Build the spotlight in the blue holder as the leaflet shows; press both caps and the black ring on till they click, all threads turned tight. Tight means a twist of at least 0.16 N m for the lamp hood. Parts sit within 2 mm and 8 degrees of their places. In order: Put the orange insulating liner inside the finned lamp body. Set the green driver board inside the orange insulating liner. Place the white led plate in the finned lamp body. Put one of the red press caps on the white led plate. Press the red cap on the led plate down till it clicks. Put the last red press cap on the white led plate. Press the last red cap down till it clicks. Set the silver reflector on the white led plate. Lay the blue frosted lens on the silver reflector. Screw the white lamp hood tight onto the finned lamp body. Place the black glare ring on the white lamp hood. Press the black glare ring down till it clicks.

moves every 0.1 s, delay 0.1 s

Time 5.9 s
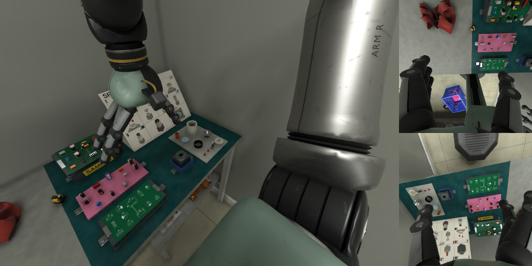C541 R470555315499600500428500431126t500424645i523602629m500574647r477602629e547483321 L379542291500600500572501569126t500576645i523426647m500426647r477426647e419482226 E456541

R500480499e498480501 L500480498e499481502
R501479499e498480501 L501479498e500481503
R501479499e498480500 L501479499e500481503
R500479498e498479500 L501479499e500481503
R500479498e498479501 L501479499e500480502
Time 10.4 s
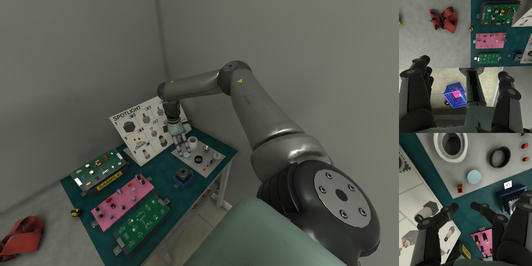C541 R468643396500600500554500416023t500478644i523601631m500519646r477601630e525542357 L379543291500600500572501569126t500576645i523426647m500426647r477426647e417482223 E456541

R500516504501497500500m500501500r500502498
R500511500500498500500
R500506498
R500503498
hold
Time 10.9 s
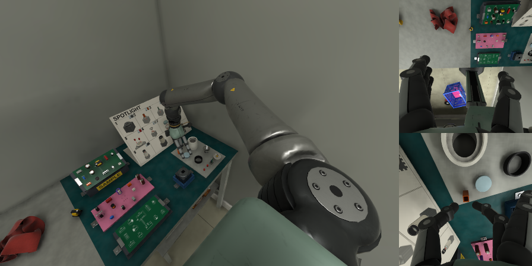C541 R468651399500600500559500419026t500478645i523601631m500521647r477601631e522548357 L379543291500600500572501569126t500576645i523426647m500426647r477426647e417482223 E456541

hold
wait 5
R501498497
hold
hold
hold
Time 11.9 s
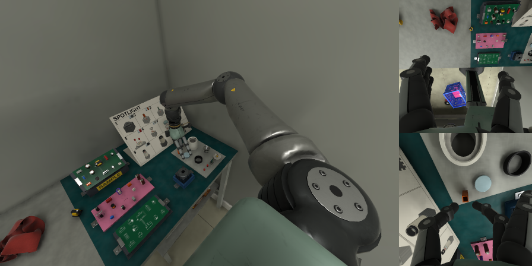C541 R468651398500600500559500419026t500478645i523601631m500521647r477601631e523548357 L379543291500600500572501569126t500576645i523426647m500426647r477426647e417482223 E456541

R502504499501500500500
R504509499502499500500
R504511499e501514501
R501510499501500500500
R501508498
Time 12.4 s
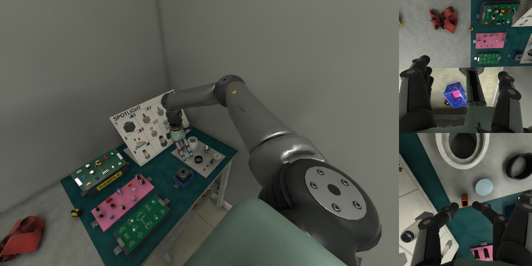C541 R469655399500600501560501420026t500478645i523601631m500521647r477601631e524550358 L379543291500600500572501569126t500576645i523426647m500426647r477426647e417482223 E456541

R500503498
hold
hold
hold
R500499499t500502500i500502498m500498500r500502498
Rt500505500m500495500
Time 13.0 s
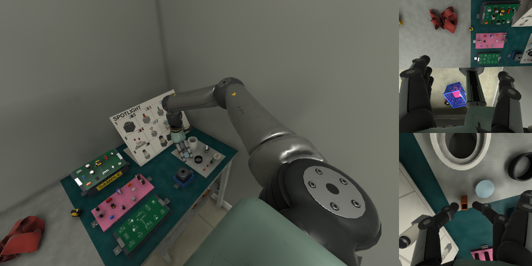C541 R469657398500600502559501419026t500478645i523601631m500521647r477601631e524552358 L379543291500600500572501569126t500576645i523426647m500426647r477426647e417482223 E456541

Rt500505500
Rt500505500i500502498m500495500r500502498
Rt500505500m500495500
Rt500505500m500495500
Rt500505500m500494500
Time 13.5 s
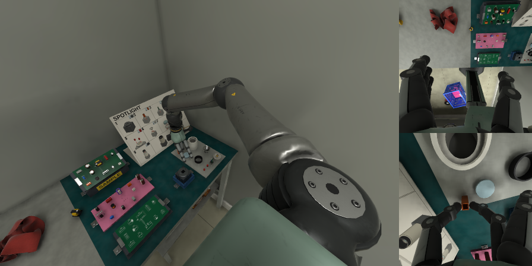C541 R469657398500600502559501419013t500484645i523600631m500514647r477600631e524552358 L379543291500600500572501569126t500576645i523426647m500426647r477426647e417482223 E456541

Rt500501499m500498499
Rt500504498i500502499m500493497r500502498
Rt500507497i500499501m500489495r500499501
R501497499t500509496i500495504m500486494r500495504
R501490498i500494505m500487495r500493505
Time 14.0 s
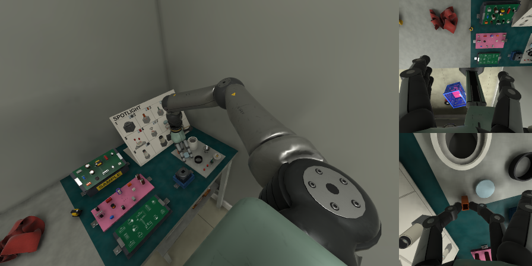C541 R469657398500600502559501419010t500485645i523601631m500513647r477600632e524552358 L379543291500600500572501569126t500576645i523426647m500426647r477426647e417482223 E456541

R501481495500499500500i500494505r500493506
R503473485499497500500t500508497i500494505r500493505
R506469473499495499500i500494504r500493504
R510472462499494499500r500494504
R512476454499493499500i500496502r500495503
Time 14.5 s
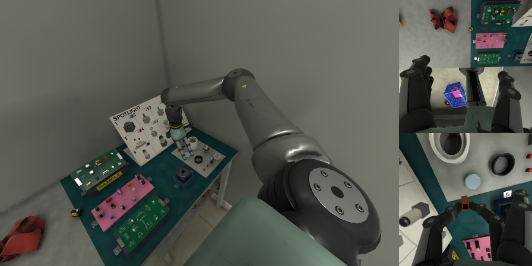C541 R471646391501600501563500423009t500486644i523591639m500512647r477588640e530546358 L379543291500600500572501569126t500576645i523426647m500426647r477426647e417482223 E456541

R513477450498492499500i500495503r500494503
R513478451498492499500i500494504r500496502
R513479451499493499500i500494504r500497501e516486497
R511482454499494499500i500496502r500497501e511481496
R509493462498495499500i500499500r500497501e505490498
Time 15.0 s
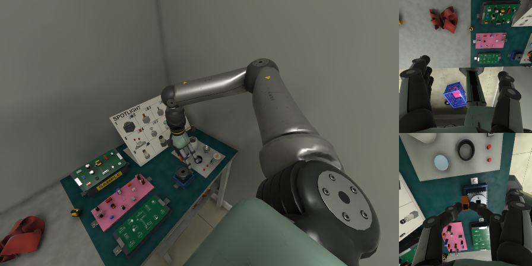C541 R478634365502600500573499432009t500486644i523584643m500512647r477582643e544539357 L379543291500600499572501569126t500576645i523426647m500426647r477426647e417482224 E456541

R507505471498496499500m500487494r500496502e501500500
R504513484i500499500e496505501
R501515494499499500500i500497501
R500511499
R500506499i500496502m500487495
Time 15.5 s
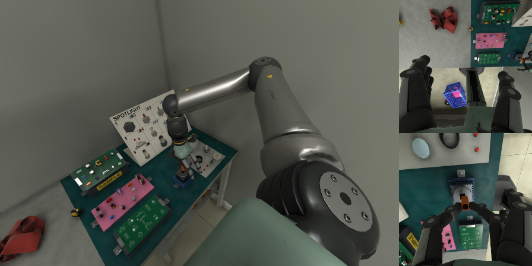C541 R480639355503600498577497436009t500486644i523581644m500512646r477578645e546538357 L379544291500600500572501569126t500576645i523426647m500426647r477426647e417482224 E456541

hold
hold
hold
hold
hold
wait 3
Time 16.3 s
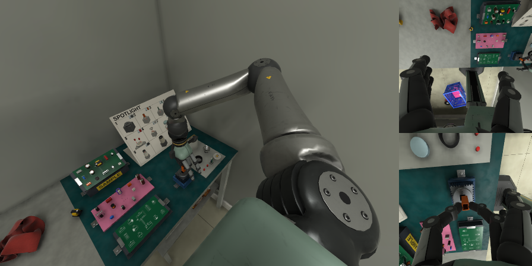C541 R480640355502600498577497436009t500486644i523578645m500512646r477578645e546539357 L379543291500600500572501569126t500576645i523426647m500426647r477426647e417482224 E456541

hold
R500500499
R499501499
R499501499500500499500
R499501499
R499501499500500499500
R499501499
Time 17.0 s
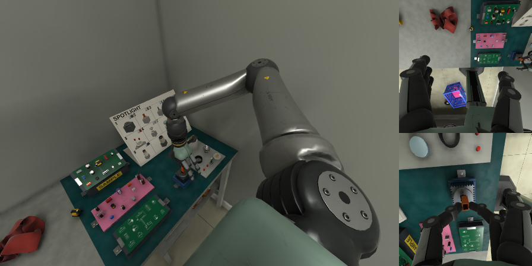C541 R480641355503600498577496436009t500486644i523578645m500512646r477578645e544539358 L379543291500600500572501569126t500576645i523426647m500426647r477426647e417482224 E456541

R499501499500500499500
R499502499
R498502499
R498501498500500499500
R499502498
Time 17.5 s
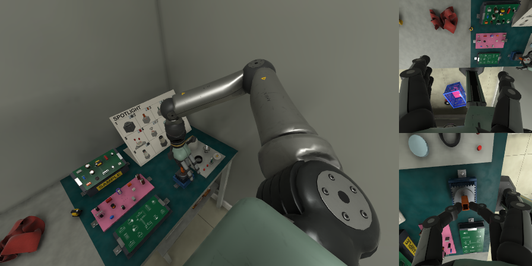C541 R479642356505600497577495436009t500486644i523578645m500512646r477578645e542539358 L379543291500600500572501569126t500576645i523426647m500426647r477426647e417482224 E456541

R500503499
R501504499
R500504499
R500504499
R500504499
